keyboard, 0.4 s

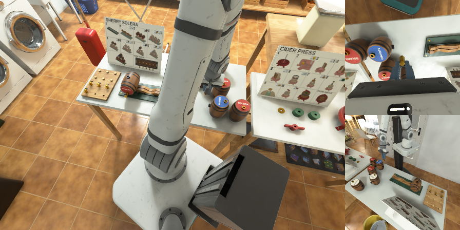R 175 616 493, 4 98 20, -98 0 22, 14. Base. Head -55 61. Camera 833, 0 87 49, 100 0 0

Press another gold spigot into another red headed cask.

> d102 f6 s22 x14
